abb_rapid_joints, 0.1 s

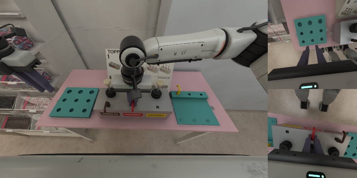R joints 97 14 -94 108 -84 86 95, 354 5 135, 0 0 -100, 3 100 0, 13. L joints 111 77 -97 112 -81 101 -146, 385 384 207, 0 0 -100, -3 -100 0, 28. Torso joints 354. Base. Head 0 52. Camera 145 0 514, 61 0 -79, 0 -100 0
T_ROB_R: MoveAbsJ [97.3,13.7,-93.9,107.8,-83.9,85.8,95.1], vmax, fine, tool0;
T_ROB_R: g_MoveTo 12.9;
T_ROB_L: MoveAbsJ [110.7,77.1,-96.6,112.0,-80.6,100.7,-145.9], vmax, fine, tool0;
T_ROB_L: g_MoveTo 27.6;
Set_torso [354.0];
Set_base [0.0,0.0,0.0];
Set_head [0.0,52.1];

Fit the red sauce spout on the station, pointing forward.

T_ROB_R: MoveAbsJ [96.3,13.6,-94.9,108.1,-85.3,84.9,95.4], vmax, fine, tool0;
T_ROB_R: g_MoveTo 0.0;
Set_head [0.1,52.1];
